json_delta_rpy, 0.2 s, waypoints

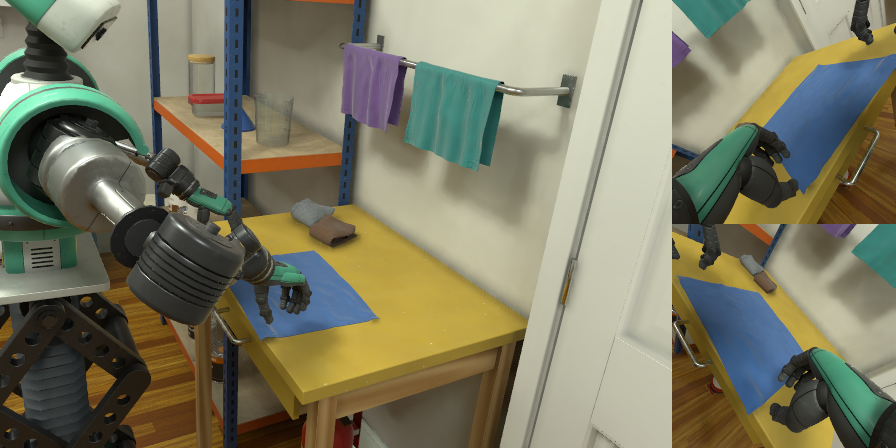R 358 -167 923, 12 6 -99, 90 43 13, 32, tips 15 23 124, 21 71 125, 4 70 125, -12 71 122, -28 72 109. L 361 167 923, 13 -6 -99, -90 42 -15, 32, tips 15 -24 125, 21 -70 125, 4 -70 125, -13 -71 122, -28 -72 109. Base. Camera -59 -1067 1515, 47 80 -38, 87 -48 7

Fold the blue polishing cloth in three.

{"right": {"position": {"x": 0.2, "y": 0.1, "z": 3.4}, "thumb": {"thumb_x": 0.2, "thumb_y": 0.2, "thumb_z": 0.0}, "index": {"index_x": 0.0, "index_y": 0.1, "index_z": 0.0}, "middle": {"middle_x": 0.0, "middle_y": 0.1, "middle_z": 0.0}, "ring": {"ring_x": 0.0, "ring_y": 0.1, "ring_z": 0.0}, "little": {"little_x": 0.0, "little_y": 0.2, "little_z": 0.0}}, "left": {"position": {"x": 0.1, "y": 0.0, "z": 3.7}, "rotation": {"roll": 0.0, "pitch": 0.1, "yaw": 0.0}, "thumb": {"thumb_x": 0.3, "thumb_y": -0.1, "thumb_z": 0.0}, "index": {"index_x": 0.0, "index_y": -0.1, "index_z": 0.0}, "middle": {"middle_x": 0.0, "middle_y": 0.3, "middle_z": 0.0}, "ring": {"ring_x": 0.0, "ring_y": -0.1, "ring_z": 0.0}, "little": {"little_x": 0.0, "little_y": -0.2, "little_z": 0.0}}, "base": {"forward": -0.1, "left": 0.2, "turn_left": 0.0}}
